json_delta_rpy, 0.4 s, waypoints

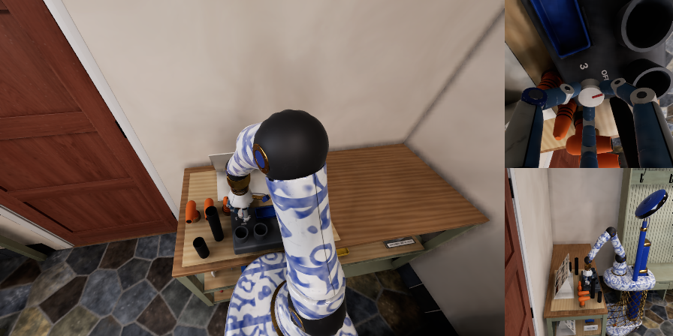R 402 114 121, 0 -2 -100, -65 76 -1, 28, tips 0 -20 146, 20 12 146, -20 11 147. Base. Camera 19 138 779, 68 -11 -73, -16 -99 0

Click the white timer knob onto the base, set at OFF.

{"arm": {"position": {"x": 0.6, "y": -1.0, "z": -15.6}, "rotation": {"roll": 1.2, "pitch": -0.5, "yaw": -0.9}, "grip": 0.10, "thumb": {"thumb_x": 0.0, "thumb_y": 27.1, "thumb_z": -16.0}, "index": {"index_x": -36.8, "index_y": -20.2, "index_z": -28.0}, "middle": {"middle_x": 36.6, "middle_y": -21.0, "middle_z": -29.2}}}
